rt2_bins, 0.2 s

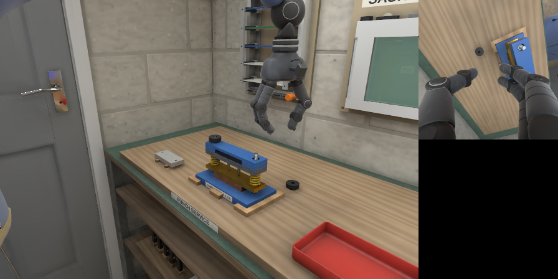R 839 45 964, 0 0 -100, -99 11 0, 44, tips 0 -34 176, 15 32 178, -15 32 178. Camera 450 -556 1170, 29 90 -34, 95 -32 -2

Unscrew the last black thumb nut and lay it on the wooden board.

0 107 143 131 129 129 66 181 128 128 128 128 128 128 128 128 128
